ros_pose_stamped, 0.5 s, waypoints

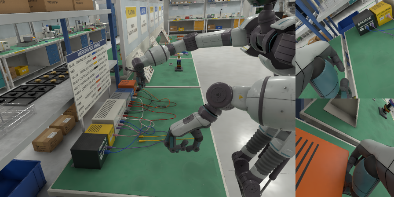R 810 -499 42, 3 17 -98, -20 -96 -17, 0, tips 19 48 133, 27 68 136, 9 56 80. L 486 493 187, 1 1 -100, -99 -17 -1, 10, tips 24 -37 133, 26 -80 135, 8 -54 93. Base. Camera 508 1110 675, 14 -90 -40, -99 -13 -5
right_pose: {position: {x: 0.8101, y: -0.4986, z: 0.0421}, orientation: {x: -0.991, y: 0.102, z: -0.004, w: 0.087}}
right_gripper: {position: 0.0000}
right_thumb: {thumb_x: 0.0188, thumb_y: 0.0485, thumb_z: 0.1326}
right_index: {index_x: 0.0274, index_y: 0.0677, index_z: 0.1359}
right_middle: {middle_x: 0.0090, middle_y: 0.0556, middle_z: 0.0804}
left_pose: {position: {x: 0.4855, y: 0.4933, z: 0.1874}, orientation: {x: -0.765, y: 0.644, z: 0.001, w: 0.007}}
left_gripper: {position: 0.0100}
left_thumb: {thumb_x: 0.0243, thumb_y: -0.0366, thumb_z: 0.1330}
left_index: {index_x: 0.0260, index_y: -0.0799, index_z: 0.1351}
left_middle: {middle_x: 0.0083, middle_y: -0.0541, middle_z: 0.0929}
base: {forward: 0.0000, left: 0.0000, turn_left: 0.000}

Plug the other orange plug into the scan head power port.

right_pose: {position: {x: 0.8213, y: -0.4955, z: 0.0415}, orientation: {x: -0.991, y: 0.097, z: -0.004, w: 0.088}}
right_gripper: {position: 0.0003}
right_thumb: {thumb_x: 0.0261, thumb_y: 0.0605, thumb_z: 0.1260}
right_index: {index_x: 0.0302, index_y: 0.0538, index_z: 0.1279}
right_middle: {middle_x: 0.0090, middle_y: 0.0548, middle_z: 0.0833}
left_pose: {position: {x: 0.4877, y: 0.4934, z: 0.1860}, orientation: {x: -0.765, y: 0.644, z: 0.002, w: 0.006}}
left_gripper: {position: 0.0101}
left_thumb: {thumb_x: 0.0244, thumb_y: -0.0367, thumb_z: 0.1330}
left_index: {index_x: 0.0259, index_y: -0.0796, index_z: 0.1350}
left_middle: {middle_x: 0.0080, middle_y: -0.0543, middle_z: 0.0923}
